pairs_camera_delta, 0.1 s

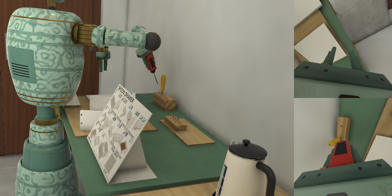R 21 -205 1997, 32 82 48, -70 54 -46, 42. L -294 -191 2204, -5 96 28, 41 -24 88, 44. Base. Camera 644, 7 -96 -28

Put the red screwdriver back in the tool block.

R: position x=+23 y=+3 z=+2 rotation rx=-2.5 ry=+3.5 rz=+8.0 grip=-10 | L: position x=+0 y=+0 z=+0 | base forward=+0 left=+0 turn_left=+0.0
